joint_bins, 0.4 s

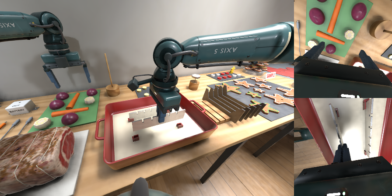R joints 123 28 -102 112 -61 84 -25, 359 -66 87, 0 -1 -100, 97 25 0, 4. L joints 130 36 -126 68 -57 94 -134, 537 300 148, 0 0 -100, 40 -92 0, 110. Torso joints 252. Base. Head -3 34. Camera 118 -5 338, 82 -5 -56, -5 -100 0

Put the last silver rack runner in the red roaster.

123 119 120 132 116 126 137 0 128 128 128 128 128 128 128 255 128 128 128 128 128 128
